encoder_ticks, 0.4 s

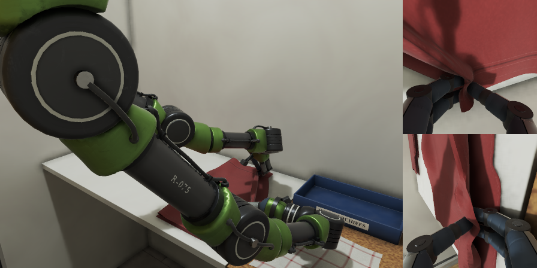R joints -7 33 38 89 -110 65, 536 50 29, -30 77 -56, 34 -46 -82, 0, tips 0 -4 141, 12 7 145, -12 7 145. L joints -6 47 33 -61 -77 -59, 785 283 32, 37 28 -89, -9 96 27, 0, tips 0 5 142, 12 -9 145, -12 -10 146. Torso joints 597. Base. Camera 48 -574 588, 46 82 -34, 87 -49 -1
1969,2424,2482,3059,791,2786,0,0,-4,141,12,7,145,-12,7,145,1977,2580,2426,1355,1167,1372,0,0,5,142,12,-9,145,-12,-10,146,597,0,0,2048

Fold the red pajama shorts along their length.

1968,2417,2499,3062,792,2796,0,0,0,140,12,1,142,-12,2,142,1976,2567,2454,1366,1168,1360,0,0,8,143,12,-9,145,-12,-9,145,597,0,0,2048
